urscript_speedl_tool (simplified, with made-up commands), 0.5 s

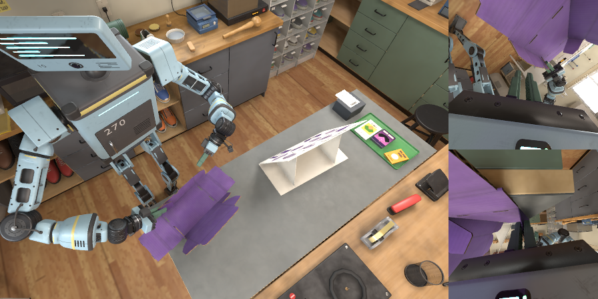R -263 1078 373, 65 49 58, -71 12 69, 6. L -108 1029 577, -56 63 -54, -2 -66 -75, 12. Base. Camera 1114, 0 84 54, 100 -1 0

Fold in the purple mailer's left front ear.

right: speedl(in_tool([0.000, 0.000, 0.000, 0.00, 0.00, 0.00]), a=5)
right: rq_move(253)
left: speedl(in_tool([0.051, -0.051, 0.039, -0.26, -0.16, -1.60]), a=5)
left: rq_move(218)
set_base([0.000, 0.000, 0.000])
